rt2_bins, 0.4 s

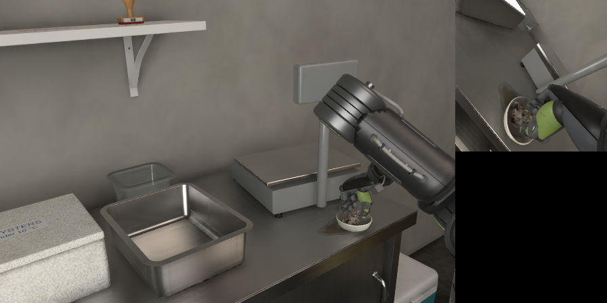R 206 -495 49, -8 -10 -99, 76 -64 1, 31, tips 15 25 113, 25 73 114, 6 71 115, -11 68 111, -28 69 99. Camera 330 488 564, 19 -92 -34, -98 -19 -4

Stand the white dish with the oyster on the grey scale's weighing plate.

0 130 129 137 149 87 124 116 129 124 128 128 132 128 128 135 128 128 138 128 128 135 127
